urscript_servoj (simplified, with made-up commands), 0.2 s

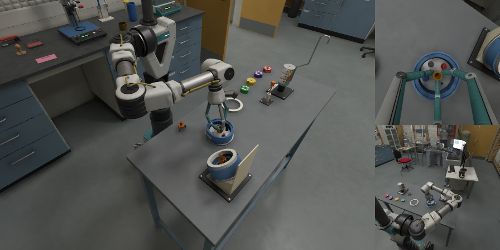R joints 93 37 -89 110 -106 89 -12, 523 -75 51, 28 -4 -96, -9 -100 2, 22, tips 0 -17 199, 14 9 199, -16 9 199. Torso joints 316. Base. Camera 855 -701 767, -46 53 -71, 76 65 0
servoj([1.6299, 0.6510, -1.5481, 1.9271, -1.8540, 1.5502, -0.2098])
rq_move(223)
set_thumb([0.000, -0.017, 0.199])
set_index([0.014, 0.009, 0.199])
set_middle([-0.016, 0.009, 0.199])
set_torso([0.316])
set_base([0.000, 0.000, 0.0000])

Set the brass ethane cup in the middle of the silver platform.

servoj([1.6310, 0.6517, -1.5473, 1.9265, -1.8528, 1.5508, -0.2111])
rq_move(221)
set_thumb([0.000, -0.018, 0.199])
set_index([0.015, 0.010, 0.199])
set_middle([-0.017, 0.010, 0.199])
